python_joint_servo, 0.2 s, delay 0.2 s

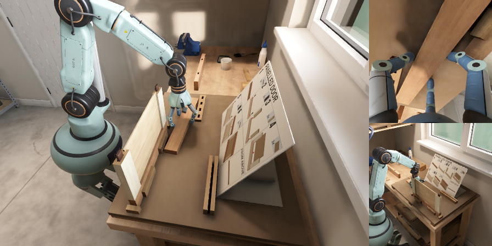R joints -7 5 116 -1 48 -167, 381 45 63, 1 0 -100, -100 10 -1, 77, tips 0 -46 147, 40 23 147, -40 23 146. Torso joints 199. Base. Camera 552 -620 628, -18 74 -65, 98 19 -5
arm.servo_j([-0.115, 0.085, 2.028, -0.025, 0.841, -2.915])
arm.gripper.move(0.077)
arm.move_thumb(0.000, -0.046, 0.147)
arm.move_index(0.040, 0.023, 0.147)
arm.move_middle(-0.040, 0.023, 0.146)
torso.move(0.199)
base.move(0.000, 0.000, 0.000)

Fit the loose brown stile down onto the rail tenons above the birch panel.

arm.gripper.move(0.048)
arm.move_thumb(0.000, -0.040, 0.147)
arm.move_index(0.033, 0.019, 0.147)
arm.move_middle(-0.028, 0.016, 0.147)
